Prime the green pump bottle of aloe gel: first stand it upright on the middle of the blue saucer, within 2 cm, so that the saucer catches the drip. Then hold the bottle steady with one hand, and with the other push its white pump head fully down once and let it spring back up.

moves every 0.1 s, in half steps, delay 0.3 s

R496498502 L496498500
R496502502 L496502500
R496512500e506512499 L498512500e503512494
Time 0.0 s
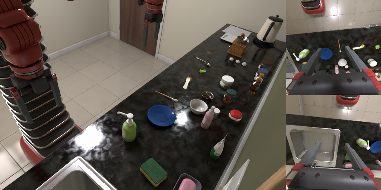C543 R437614345500600500563500577080e394552370 L519614468500600500563500577080e481552499

R498528500e506526499 L498526502e504528496
R498544500e506542499 L498544502e502544496
R498558502e504554500 L498556500e502554496
R498562502e504558500 L496562500e500556496
R496558502e502556500 L496556500e502556496
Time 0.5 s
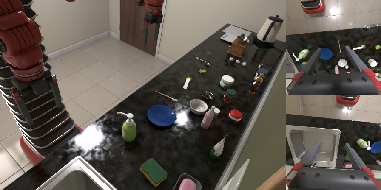C543 R437616345500600500563500577080e394554370 L519616469500600500563500578080e481554499

R496548500e504548500 L496550502e502550496
R496550500e504550500 L498550502e504552496
R496554500e504554500 L498554502e502554496
R498558502e504558500 L498558500e502558496
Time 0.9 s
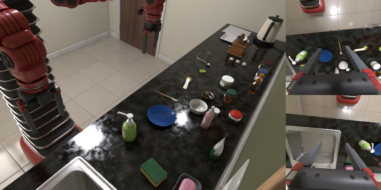C543 R437626346500600500563500577080e394563370 L519626468500600500563500577080e481563499

R498554502e504554500 L496554500e501554494
R498554502e504554500 L496554500e501556494
R496554502e504556500 L496554502e502556496
R496554502e504556500 L496554502e502556496
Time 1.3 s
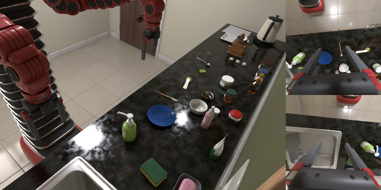C543 R437635345500600500563500577080e394572370 L519635468500600500563500577080e481572499

R496546500e506550499 L498546502e504552496
R498534500 L498532500e504542496
Re506518499 L498516500e503522494
hold
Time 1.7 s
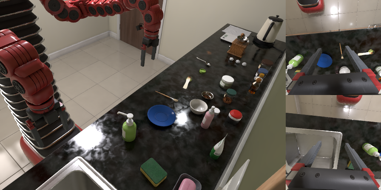C543 R437645346500600500563500577080e394582370 L519645468500600500563500578080e481582499

hold
hold
hold
hold
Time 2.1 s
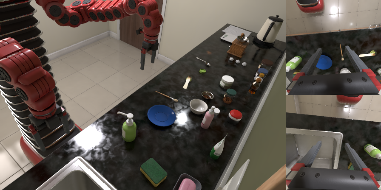C543 R437649345500600500563500577080e394587370 L519649468500600500563500577080e481587499

L498498498
L497496490496502500500
L498494476490506501500
L498492458482512502500
L500490438474516503500
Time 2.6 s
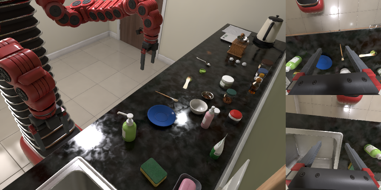C543 R437649345500600500563500577080e394587370 L519649468500600500563500577080e481587499

Re504500500 L500486420466520503500e521512490
L501482405460524504500e523514490
L498478394454528504500
L495476386448530503500
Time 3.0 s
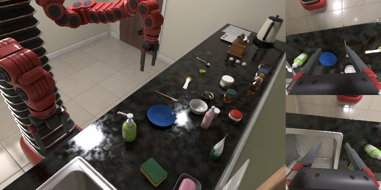C543 R437649345500600500563500577080e394587370 L519648461498599490568509573080e482589499

L494476382444532503500
L494480382440532502500
L495486384440530500500
Re506496499 L495492388439528496500e522590474
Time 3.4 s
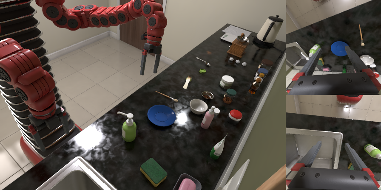C543 R437649345500600500563500577080e395587370 L519645446493595469577525559080e486592497

Re506494499 L492502396441526494500e515606468
L491514406443522490500e505618469
L490530419449518489500e495614470
L487538431454516486500e487610471
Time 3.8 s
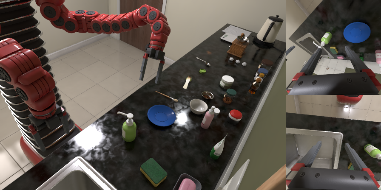C543 R437649345500600500563500577080e395587370 L519643424483577439586542530080e491601494

L482548441460514482500e481608474
L477554452466512479500e470604479
L472556463470512477500e464594485
L467562471475510474500e460590486
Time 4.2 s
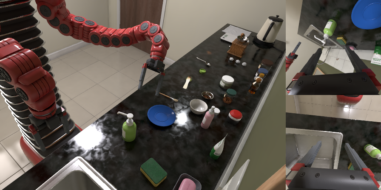C543 R437649346500600500563500577080e395587370 L518648410479558421591542507080e491619489

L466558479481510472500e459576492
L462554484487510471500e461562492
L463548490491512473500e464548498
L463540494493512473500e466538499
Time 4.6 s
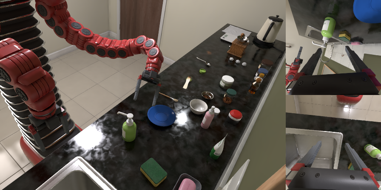C543 R437649345500600500563500577080e394587370 L514657404481547414595529495080e486635486

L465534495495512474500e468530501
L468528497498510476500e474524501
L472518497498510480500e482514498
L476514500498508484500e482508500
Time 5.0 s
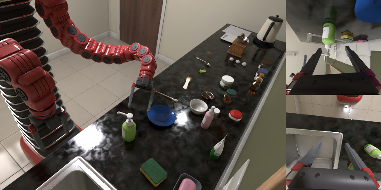C543 R437649345500600500563500577080e395587370 L508666402483546413598513487080e479645486

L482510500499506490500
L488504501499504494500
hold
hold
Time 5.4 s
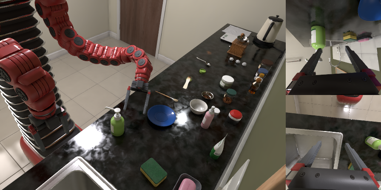C543 R437649345500600500563500577080e395587370 L503669401483547413598502482080e475649487

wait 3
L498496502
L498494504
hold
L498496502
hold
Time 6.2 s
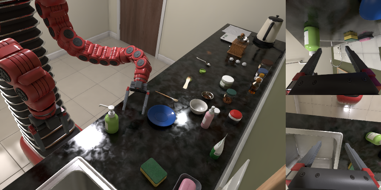C543 R437649345500600500563500577080e395587370 L502670401483547413598500480080e474649487

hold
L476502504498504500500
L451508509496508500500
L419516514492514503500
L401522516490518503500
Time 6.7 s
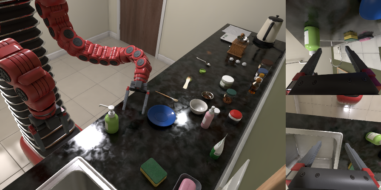C543 R437649345500600500563500577080e395587370 L502670401483547413598500480080e474649487

L400526504490518503500
L411528491490516503500
L431528469494512503500
L451528455
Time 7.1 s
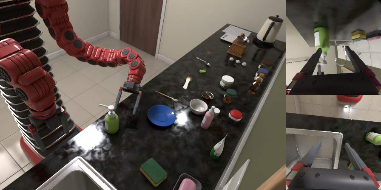C543 R437649345500600500563500577080e395587370 L492672403477544413597500475080e470655492

L467526449498504500500
L475522452
L485514471
hold
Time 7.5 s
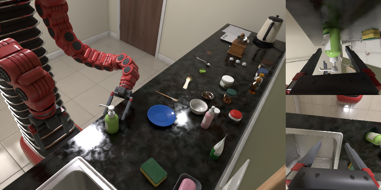C543 R437649345500600500563500577080e395587370 L479678398470541414595500468080e465662491

L498500498
hold
hold
L498498500500500500460
